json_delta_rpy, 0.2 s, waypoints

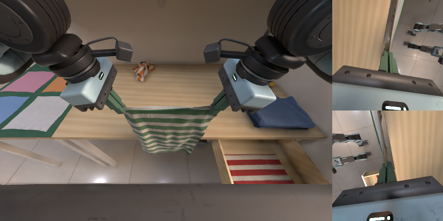R 379 -131 1072, 10 21 -97, 99 0 11, 2. L 382 125 1074, 9 -20 -97, -100 1 -10, 2. Base. Head 0 52. Camera 189 0 1306, 62 0 -78, 0 -100 0

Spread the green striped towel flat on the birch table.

{"right": {"position": {"x": 1.2, "y": -0.4, "z": -34.4}, "rotation": {"roll": 0.0, "pitch": 0.6, "yaw": 0.0}}, "left": {"position": {"x": 0.7, "y": 1.0, "z": -34.1}, "rotation": {"roll": 0.0, "pitch": 0.7, "yaw": 0.0}, "grip": 0.00}, "base": {"forward": 0.1, "left": 0.1, "turn_left": 0.0}}
